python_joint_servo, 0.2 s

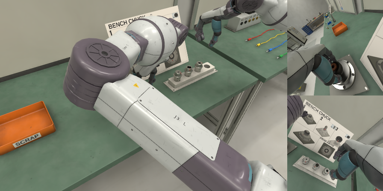R joints 135 40 -75 106 72 -86 54, 775 -68 211, 0 0 -100, 98 20 0, 45, tips 21 25 153, 30 91 155, 6 91 154. L joints 154 38 -118 102 99 -112 164, 711 254 86, 1 0 -100, 30 -95 0, 50, tips 23 -23 153, 30 -95 155, 6 -91 155. Torso joints 281. Camera 111 528 669, 66 -30 -69, -39 -92 3
right.servo_j([2.349, 0.695, -1.316, 1.850, 1.254, -1.499, 0.937])
right.gripper.move(0.045)
right.move_thumb(0.021, 0.025, 0.153)
right.move_index(0.030, 0.091, 0.155)
right.move_middle(0.006, 0.091, 0.154)
left.servo_j([2.685, 0.657, -2.055, 1.782, 1.730, -1.958, 2.855])
left.gripper.move(0.050)
left.move_thumb(0.023, -0.023, 0.153)
left.move_index(0.030, -0.095, 0.155)
left.move_middle(0.006, -0.091, 0.155)
torso.move(0.281)

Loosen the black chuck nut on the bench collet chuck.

right.servo_j([2.349, 0.696, -1.315, 1.850, 1.255, -1.498, 0.936])
right.move_thumb(0.021, 0.026, 0.154)
left.servo_j([2.680, 0.653, -2.050, 1.775, 1.740, -1.956, 2.852])
left.move_thumb(0.021, -0.022, 0.153)
left.move_index(0.031, -0.095, 0.155)
left.move_middle(0.006, -0.092, 0.154)
